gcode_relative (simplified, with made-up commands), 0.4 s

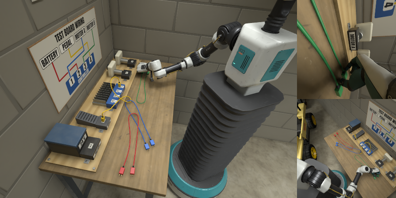R 332 -607 13, -30 -62 -73, 90 -43 0, 16, tips 15 25 124, 15 69 126, 6 43 74, -10 40 66, -22 39 59. Base. Camera 733 465 782, -30 -67 -68, -93 36 6

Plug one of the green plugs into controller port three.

G91 G1 X0.0 Y0.0 Z0.0 A0.0 B0.0 C0.0 S13.0
M100 (thumb) -0.2 4.3 -0.1
M100 (index) -0.2 -3.4 -0.5
